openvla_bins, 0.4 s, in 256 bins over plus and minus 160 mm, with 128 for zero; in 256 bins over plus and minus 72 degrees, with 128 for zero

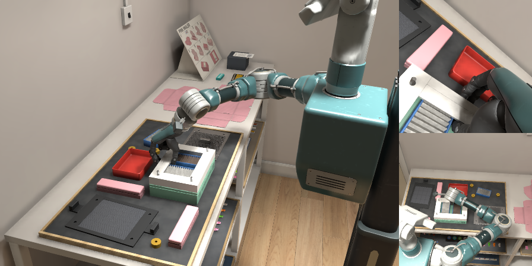R -106 90 1224, 7 89 45, -96 -7 28, 29, tips 15 25 124, 23 69 125, 6 69 125, -10 40 66, -21 39 60. Base. Camera 743, 2 -88 -48

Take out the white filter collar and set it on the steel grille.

128 124 125 128 128 128 34 128 133 127 127 125 127 128 125 127 128 128 124 129 128 125 128 128 128
